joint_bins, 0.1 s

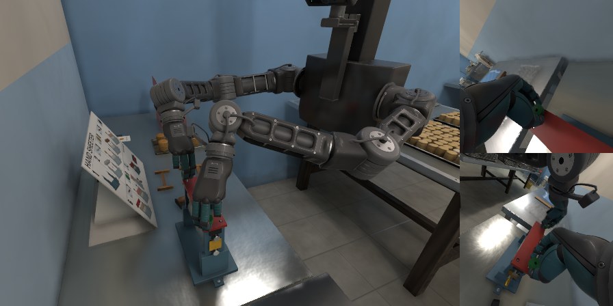R joints 84 16 -69 52 99 -73 -43, 680 -40 205, 1 2 -100, 26 97 2, 19, tips 14 29 124, 24 63 126, 6 64 125, -10 43 56. L joints 80 11 -63 58 31 -97 74, 726 138 194, -1 1 -100, -76 -65 0, 20, tips 15 -29 125, 24 -64 125, 6 -64 125, -10 -43 55. Torso joints 331. Base. Camera 949 498 588, -54 -69 -48, -80 61 3

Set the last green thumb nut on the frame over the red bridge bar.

128 128 128 129 128 128 128 10 128 128 128 128 128 128 128 128 128 128 128 128 128 128 128 128 128 128 128 12 128 128 128 128 128 128 128 128 128 128 128 128 128 128 128 128
